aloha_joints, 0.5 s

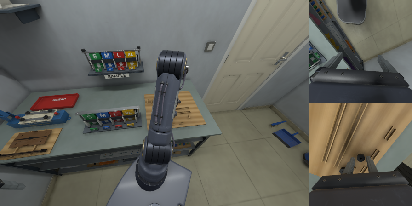R joints 64 16 -19 122 6 23 -154, 111 -514 42, 0 0 -100, -93 37 0, 36. L joints -15 12 2 98 -20 77 23, 409 175 302, 0 0 -100, 0 100 0, 110. Torso joints 566. Base. Head -63 49. Camera 6 -71 737, 29 -59 -75, -89 -45 0
[-0.268, 0.214, 0.042, 1.705, -0.350, 1.349, 0.409, 1.00, 1.121, 0.285, -0.324, 2.127, 0.097, 0.402, -2.692, 0.33, 0.566, 0.000, 0.000, 0.000, -1.106, 0.854]

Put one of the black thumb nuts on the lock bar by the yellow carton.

[-0.268, 0.214, 0.043, 1.704, -0.350, 1.350, 0.410, 1.00, 1.149, 0.343, -0.302, 2.126, 0.149, 0.340, -2.675, 0.22, 0.566, 0.000, 0.000, 0.000, -1.104, 0.854]
